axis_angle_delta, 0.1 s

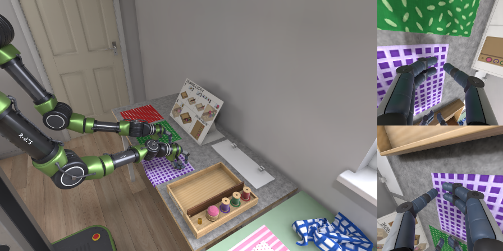R 673 -101 51, 49 0 -87, -87 1 -49, 9, tips 0 -13 145, 12 13 146, -12 13 146. L 673 91 50, 49 0 -87, 87 -1 49, 12, tips 0 15 146, 12 -14 147, -12 -14 147. Base. Camera 275 -824 837, 42 72 -56, 86 -51 0

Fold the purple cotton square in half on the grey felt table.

right position: 3.9 0.0 -1.7; rotation: 0.23 0.82 0.51 0.1; gripper: 1.2; thumb: 0.0 -0.2 0.1; index: 0.0 0.1 0.1; middle: 0.0 0.1 0.1
left position: 4.0 0.0 -1.7; rotation: -0.70 0.40 -0.59 0.1; gripper: 1.2; thumb: 0.0 0.0 0.0; index: 0.0 0.0 0.0; middle: 0.0 0.0 0.0
base: 0.0 0.0 0.0
